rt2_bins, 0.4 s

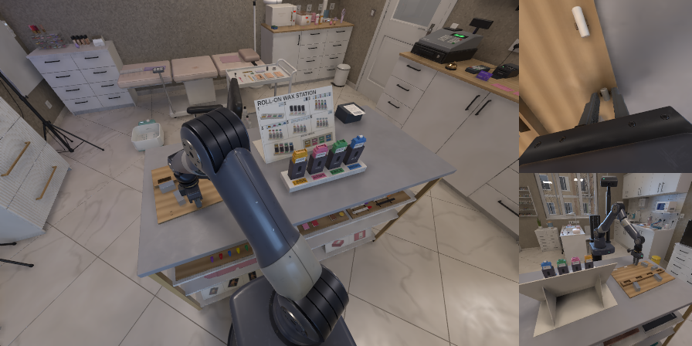R 525 223 907, 0 0 -100, -99 -11 0, 25. Base. Head -18 48. Camera 17 129 1575, 64 -21 -74, -32 -95 0

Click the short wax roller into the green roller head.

0 128 128 128 128 128 128 255 128 128 128 128 128
